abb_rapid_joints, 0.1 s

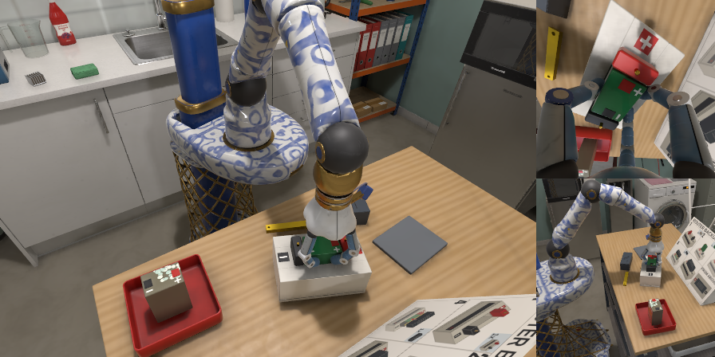R joints 22 31 -5 94 3 55 11, 501 -216 100, 0 0 -100, 77 -63 0, 44, tips 0 -41 147, 19 16 144, -19 16 144. Torso joints 524. Camera 687 -561 623, -52 54 -66, 72 69 0
MoveAbsJ [22.5,30.8,-5.0,93.8,3.3,55.4,10.8], vmax, fine, tool0;
g_MoveTo 44.0;
Set_thumb [0.0,-41.1,147.1];
Set_index [18.7,15.7,143.9];
Set_middle [-18.8,15.7,143.7];
Set_torso [524.2];

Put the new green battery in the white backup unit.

MoveAbsJ [22.4,30.8,-4.9,93.9,3.4,55.3,11.1], vmax, fine, tool0;
g_MoveTo 30.4;
Set_thumb [0.0,-38.2,146.5];
Set_index [18.6,13.7,143.3];
Set_middle [-18.9,13.7,143.2];
